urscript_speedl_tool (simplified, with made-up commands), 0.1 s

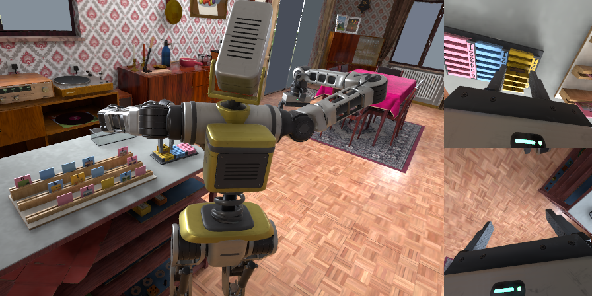R 352 413 1164, 0 100 0, -98 0 -19, 110. L -205 628 1203, 0 100 0, -74 0 -67, 47. Base. Camera 684, 5 44 89, 99 -10 0

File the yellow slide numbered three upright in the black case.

right: speedl(in_tool([0.000, 0.000, 0.000, 0.00, 0.00, 0.00]), a=5)
right: rq_move(0)
left: speedl(in_tool([0.000, 0.000, 0.000, 0.00, 0.00, 0.00]), a=5)
left: rq_move(156)
set_base([0.000, 0.000, 0.00])
